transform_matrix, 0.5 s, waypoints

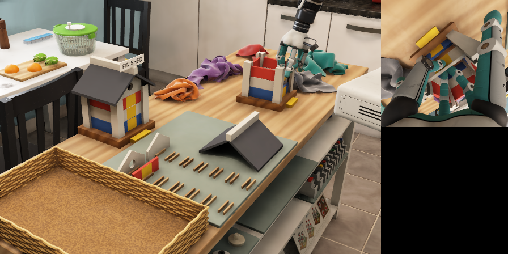R 605 -199 130, 10 25 -96, 93 31 18, 6, tips 0 -10 146, 100 -33 140, 7 9 146, -7 8 146, -100 -32 140. Base. Camera -343 1144 696, 66 -60 -45, -67 -74 1
matrix: -0.345 0.933 0.105 0.605 0.916 0.310 0.255 -0.199 0.205 0.184 -0.961 0.130; gripper: 0.006; thumb: 0.000 -0.010 0.146; index: 0.100 -0.033 0.140; middle: 0.007 0.009 0.146; ring: -0.007 0.008 0.146; little: -0.100 -0.032 0.140
base: 0.000 0.000 0.000

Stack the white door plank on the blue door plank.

matrix: -0.350 0.928 0.129 0.606 0.915 0.309 0.258 -0.199 0.199 0.209 -0.957 0.103; gripper: 0.000; index: 0.100 -0.032 0.140; middle: 0.007 0.009 0.145; little: -0.100 -0.033 0.140
